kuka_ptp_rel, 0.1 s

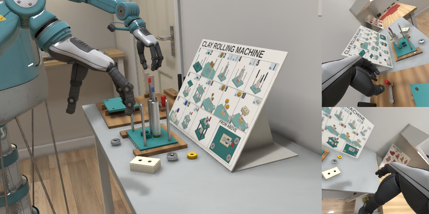R joints 27 38 -24 130 26 -98 40, 439 -228 211, 0 0 -100, 100 0 0, 96, tips 15 -12 123, 21 106 124, 4 106 125. L joints 94 89 -112 116 84 -33 -6, 403 375 176, 1 0 -100, -85 53 0, 30, tips 15 -24 125, 24 -70 125, 7 -69 125. Torso joints 381. Base. Camera 679 -814 393, -20 94 -29, 98 18 -8

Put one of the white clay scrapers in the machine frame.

L: PTP_REL {A1 -0.44, A2 0.19, A3 0.40, A4 -4.55, A5 9.83, A6 -3.02, A7 -14.04}
L: GRIP(30.1)
